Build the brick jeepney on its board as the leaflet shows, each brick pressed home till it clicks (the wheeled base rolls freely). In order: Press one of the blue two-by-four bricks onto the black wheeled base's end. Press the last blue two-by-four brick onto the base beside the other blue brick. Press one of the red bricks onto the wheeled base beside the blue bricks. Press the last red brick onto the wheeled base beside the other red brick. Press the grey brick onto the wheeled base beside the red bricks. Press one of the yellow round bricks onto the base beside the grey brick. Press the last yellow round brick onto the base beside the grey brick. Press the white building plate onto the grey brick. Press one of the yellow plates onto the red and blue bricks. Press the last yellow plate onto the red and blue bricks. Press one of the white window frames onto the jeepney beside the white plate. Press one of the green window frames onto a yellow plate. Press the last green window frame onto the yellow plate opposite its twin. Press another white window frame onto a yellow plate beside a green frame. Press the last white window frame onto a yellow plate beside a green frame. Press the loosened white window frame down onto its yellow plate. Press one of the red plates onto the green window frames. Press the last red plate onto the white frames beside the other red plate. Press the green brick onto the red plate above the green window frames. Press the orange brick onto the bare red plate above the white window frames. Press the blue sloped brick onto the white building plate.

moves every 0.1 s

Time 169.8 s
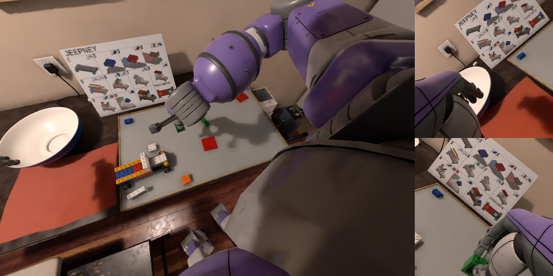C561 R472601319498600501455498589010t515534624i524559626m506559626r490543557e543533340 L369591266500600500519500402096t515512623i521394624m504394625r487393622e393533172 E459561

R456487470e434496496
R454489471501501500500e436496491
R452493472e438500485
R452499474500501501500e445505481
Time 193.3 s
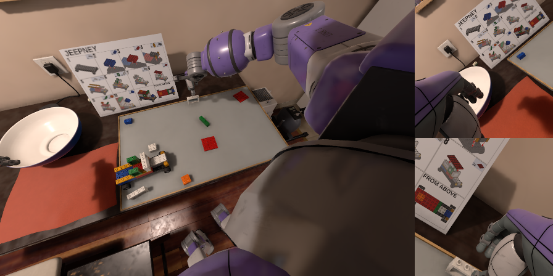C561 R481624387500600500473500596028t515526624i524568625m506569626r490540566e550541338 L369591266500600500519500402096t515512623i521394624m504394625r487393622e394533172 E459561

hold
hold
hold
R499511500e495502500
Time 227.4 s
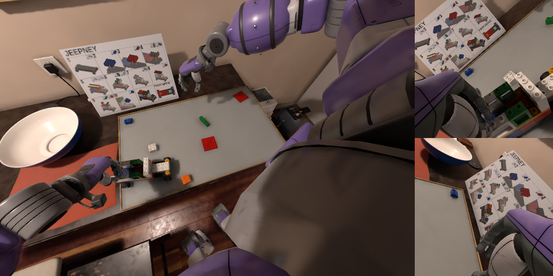C561 R483602366500600500405500532028t515525624i524568625m506568625r490540566e569524334 L425617278500600500517500401001t515459622i523442624m506445625r490458557e394552189 E459561

L499498504500499501500
L497497506500499502500
L498499505m500502499
L499501503t500499500i500501500m500502499
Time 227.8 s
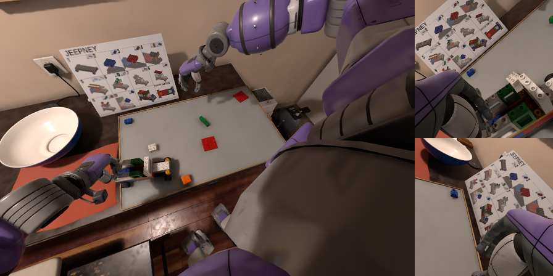C561 R483602366500600500405500532028t515525624i524568625m506568625r490540566e569524334 L424616280498600500518501402000t515459622i523442624m506446624r490458557e393552191 E459561

Lt500502502i501501501m500502501r500502509
L500501500
Lt500501502i500502501m500502502
Lt500499501i500504500
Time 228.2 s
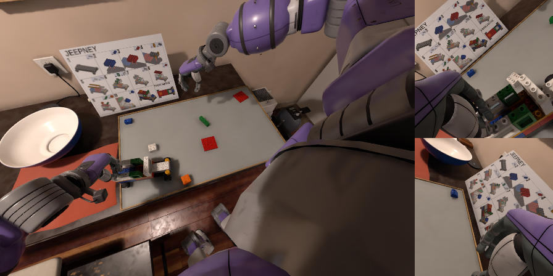C561 R483602366500600500405500532028t515525624i524568625m506568625r490540566e569524334 L424616280498600500518501402000t515459624i524444625m506448626r490460565e393552191 E459561

Lt500498501i500505500r500500501
Li500504500m500501499
L500500500t501495498i499503499m500504498r500500499
Lt502488495i498506497m499507496r500500497
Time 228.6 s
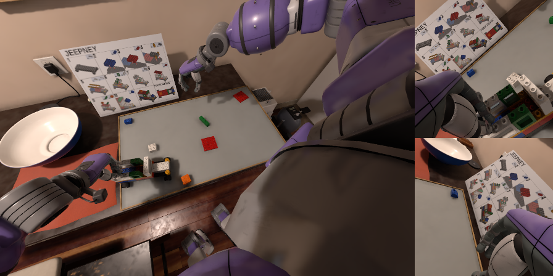C561 R483602366500600500405500532028t515525624i524568625m506568625r490540566e569524334 L424616280498600500518500402000t515458624i524448625m507449626r490460565e393552191 E459561

Lt502483493i498507497m499509495
Lr500500497
L500500500r500500497
L500500500500501500500t502486494
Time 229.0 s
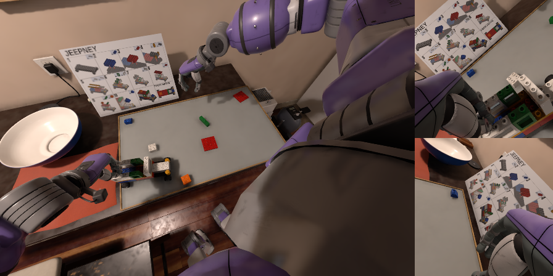C561 R483602366500600500405500532028t515525624i524568625m506568625r490540566e569524334 L424616280498600500518501402000t515456623i524449625m507450625r490460561e393552191 E459561

L499500498500507500500t501494497i499501499m499502498r500500499
L498501495500513500500t500508500i501491501m500491500r500500503
L497502493500517500500t500518501i501486501m500483501r500500505
L497502493500518499500t500519501i501486501m500483501r500500505
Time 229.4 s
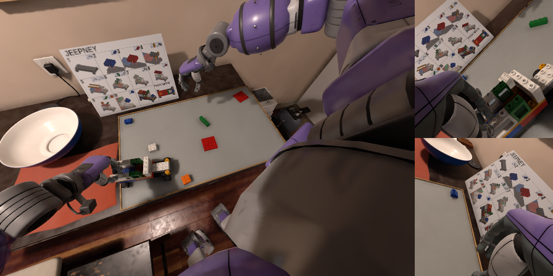C561 R483602366500600500405500532028t515525624i524568625m506568625r490540566e569524334 L423616278498600501498501400014t516467624i524438626m507438625r490460564e393549188 E459561

L497501494500518499500i500490500
L497501494500517500500t500505500
L497502493500518500500i499499500m500500499
L497502493499518500500m500501500
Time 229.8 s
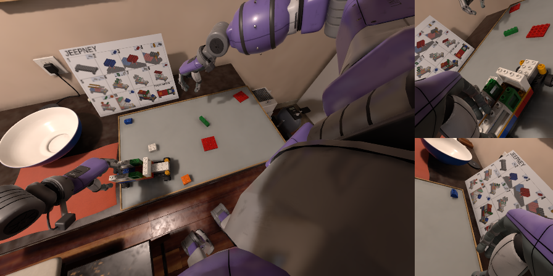C561 R483602366500600500405500532028t515525624i524568625m506568625r490540566e569524334 L422617275498600501472501404029t516475624i524430626m506431625r490460566e392544186 E459561

L497502493499517500500
L497504492499517499500i500502499e497489504
L497505492499518499500
L497505492499518500500
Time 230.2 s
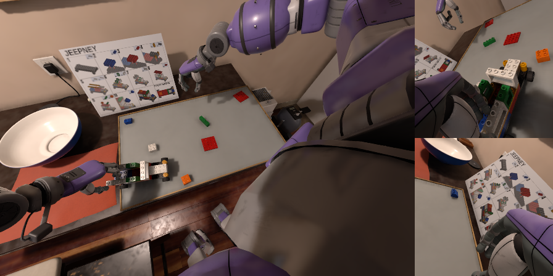C561 R483602366500600500405500532028t515525624i524568625m506568625r490540566e569524334 L421617273500600502449501414028t516475624i523432625m506432625r490460566e391539187 E459561

L498505492499518501500
L498505492499519501500m500499500
L498505493499519500500
L497506493498518500500t499497500i500502500m500502500
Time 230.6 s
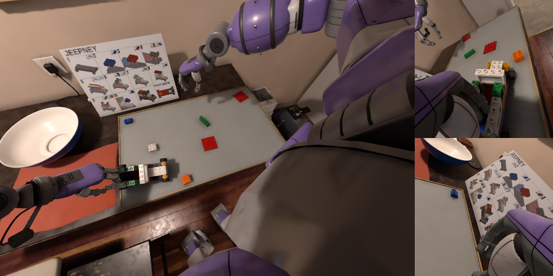C561 R483602366500600500405500532028t515525624i524568625m506568625r490540566e569524334 L420618270500600502428501431029t517476624i523430625m506433625r490460566e390540188 E459561

L497507492498518500500t499491498i500505499m500504498r500500497
L497508492499519500500t499490498
L497509492499519500500t498494499i500504500m500501500r500500497
L498510492498518501500r500500497e500503512
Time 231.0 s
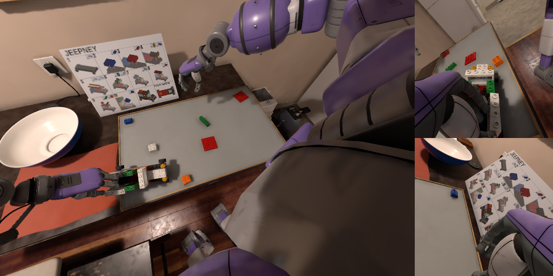C561 R483602366500600500405500532028t515525624i524568625m506568625r490540566e570524334 L419620267500600502412501452022t516471623i523431625m507437624r490460563e391542190 E459561

L498512493498517501500t499495499i500505499m499500500e500503513
L498514493498516501500t500495499i500506499m499500500r500499498
L499511495499510500500t500506501i500499500m500495501r500500505
L500503499
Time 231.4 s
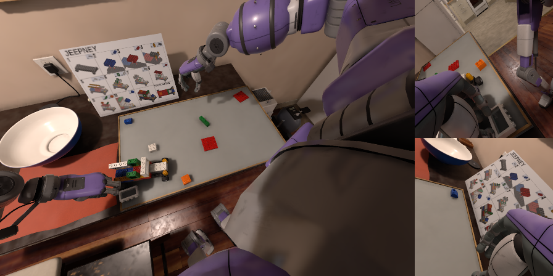C561 R483602366500600500405500532028t515525624i524568625m506568625r490540566e570524334 L418624265500600501405501468021t515470623i523434625m506434625r490460564e391544195 E459561

L500501499499501500500
hold
L500500500
hold
hold
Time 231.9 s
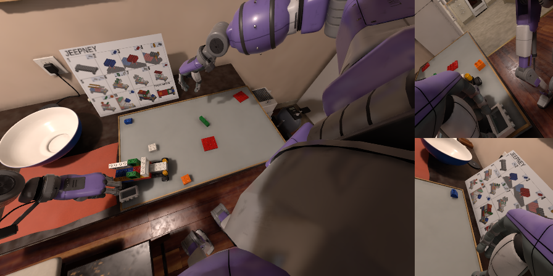C561 R483602366500600500405500532028t515525624i524568625m506568625r490540566e569524334 L418624265500600500405500468028t515475624i523432625m506432625r490460566e391544195 E459561

hold
Lt500503501i500495501m500502499
Lt500514502i498485502m499515488
Lt500523502i497473502m499523470
Lt500531498i493470498m500521460
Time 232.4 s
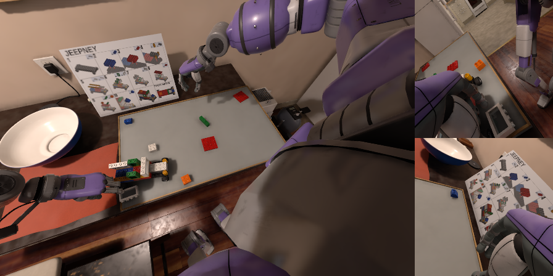C561 R483602366500600500405500532028t515525624i524568625m506568625r490540566e569524334 L418624265500600500405500468047t515493626i521409628m505453603r490460566e391544195 E459561

Lt500523497i495482497m501508468
Lt500514497i495490497m501501480
hold
Lm500500496
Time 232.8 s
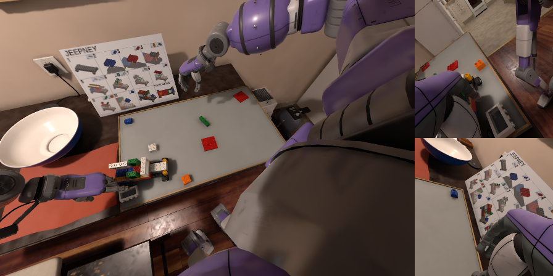C561 R483602366500600500405500532028t515525624i524568625m506568625r490540566e569524334 L418624265500600500405500468070t515512623i515397624m506456575r490460566e391544195 E459561

Lt500501500
hold
L501500500502500501500t500492501i500503501
L503501499508499503500t500490501i500505501
L505501498513499506500i500505501
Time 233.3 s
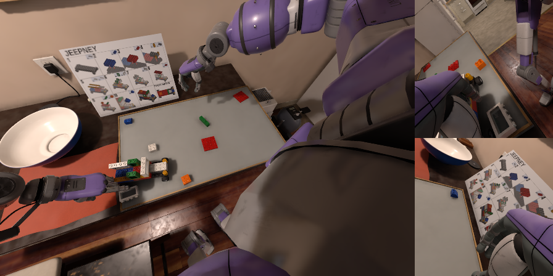C561 R483602366500600500405500532028t515525624i524568625m506568625r490540566e569524334 L418624265498600505405500468062t515505624i515400626m506456575r490460566e391544193 E459561

L506501498516500507500t500495500i500503500
L507500498517500507500i500499499
L507501498517499507500i500497498
L507502499516499507500i500496498
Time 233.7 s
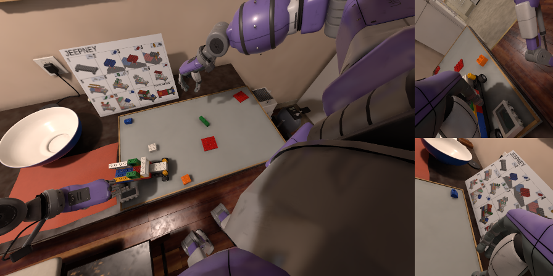C561 R483602366500600500405500532028t515525624i524568625m506568625r490540566e569524334 L421624266487595528406497467054t515500624i515407627m506456575r490460566e392544182 E459561

L507503498516499507500i500496498
L507503498516500507500i500494498
L506503498516500507500t500495501i500496499m500500499r500500499e504500486
L506504499516499508500t500500501i500494498r500500499
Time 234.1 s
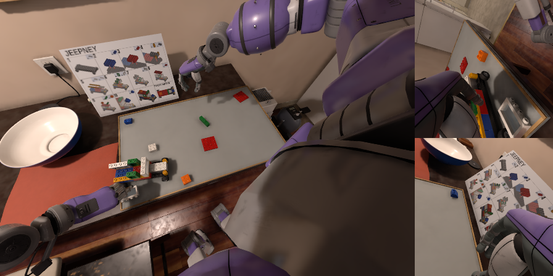C561 R483602366500600500405500532028t515525624i524568625m506568625r490540566e569524334 L423625266477584549406495465053t515499624i515406627m506456574r490460566e394544175 E459561

L507506499517499508500t500501500i500497498r499500500
L507507499516500507500i500497498r500500501
L507511499515500506500i500497498
L505513499512500505500i500496498m500500501
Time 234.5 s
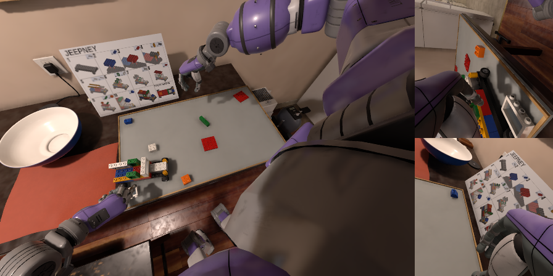C561 R483602366500600500405500532028t515525624i524568625m506568625r490540566e570524334 L426627266469568567407494463053t515500625i515407627m506456574r490460566e399550169 E459561

L503509499507500504500i500496498
Lt500497500i500494498r500500499
Lt500490501i500501500m500500498r500500498
Lt500484500i500509501m500500497r500500497
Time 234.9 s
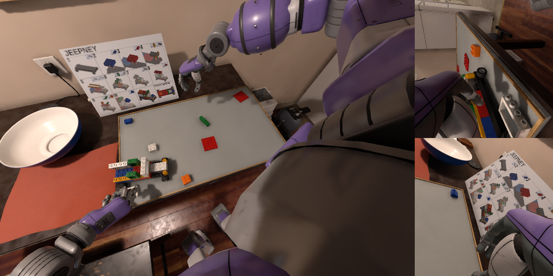C561 R483602366500600500405500532028t515525624i524568625m506568625r490540566e570524334 L426629266467562571408493462050t515497625i515407627m506456574r490460565e402555166 E459561

Lt500484500i500511501m500500497r500500497
Lt500509499i500488497m500500502r500500502
Li499484497
Lm500500502
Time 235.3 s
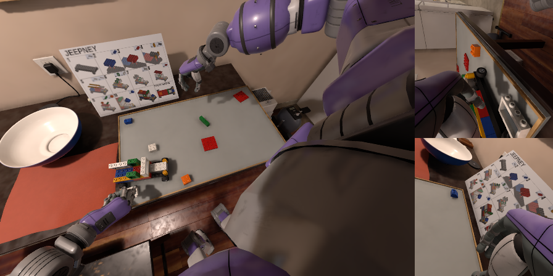C561 R483602366500600500405500532028t515525624i524568625m506568625r490540566e570524334 L426629266467562571408493462047t515495625i515410628m506457574r490460566e402555166 E459561

L500502500
L500507499t500502500i500495498
L500512499500500499500i500495498
L500515500t500497501i500494499
